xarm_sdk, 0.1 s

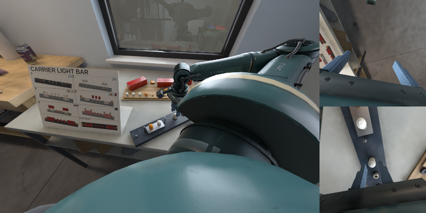R 237 -392 72, 0 0 -100, 92 -38 0, 31. L 482 231 285, 0 0 -100, 0 100 0, 110. Base. Head -52 46. Camera 79 -63 475, 43 -55 -72, -78 -62 0
right.set_servo_cartesian([237.4, -391.6, 71.7, 179.9, 0.0, 67.6])
right.set_gripper_position(236)
left.set_servo_cartesian([482.2, 231.1, 285.4, -180.0, 0.0, -180.0])
left.set_gripper_position(850)
base.move(0.0, 0.0, 0.0)
head.move(-51.5, 45.8)

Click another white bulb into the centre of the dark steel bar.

right.set_servo_cartesian([252.8, -399.8, 99.8, 179.9, -0.1, 67.1])
left.set_servo_cartesian([482.2, 231.1, 285.3, -180.0, 0.0, -180.0])
base.move(-0.1, 0.2, 0.0)
